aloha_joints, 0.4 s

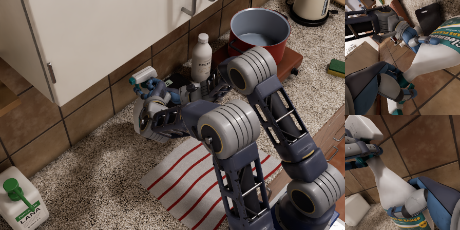R joints 6 46 -9 107 118 72 -71, 781 -65 1064, 12 97 -23, 99 -13 1, 50, tips 12 7 105, 18 69 105, 3 70 105, -11 70 102. L joints -20 23 -12 117 -44 -51 -53, 777 -52 1176, 98 -6 -20, 6 100 2, 27, tips 16 -12 105, 12 -68 105, 5 -36 55, -8 -34 50. Torso joints 594. Camera 87 550 2151, 43 -46 -78, -72 -69 1
[-0.352, 0.408, -0.215, 2.048, -0.767, -0.889, -0.924, 0.34, 0.016, -0.012, 0.105, 0.012, -0.068, 0.105, 0.005, -0.036, 0.055, -0.008, -0.034, 0.050, 0.099, 0.797, -0.159, 1.875, 2.052, 1.248, -1.234, 0.62, 0.012, 0.007, 0.105, 0.018, 0.069, 0.105, 0.003, 0.070, 0.105, -0.011, 0.070, 0.102, 0.594]

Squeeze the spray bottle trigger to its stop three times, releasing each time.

[-0.352, 0.406, -0.216, 2.049, -0.770, -0.886, -0.926, 0.57, 0.015, 0.004, 0.104, 0.012, -0.084, 0.105, 0.005, -0.036, 0.059, -0.008, -0.034, 0.053, 0.100, 0.796, -0.160, 1.874, 2.048, 1.248, -1.228, 0.43, 0.018, 0.042, 0.097, 0.017, 0.050, 0.102, 0.004, 0.059, 0.103, -0.010, 0.066, 0.102, 0.595]
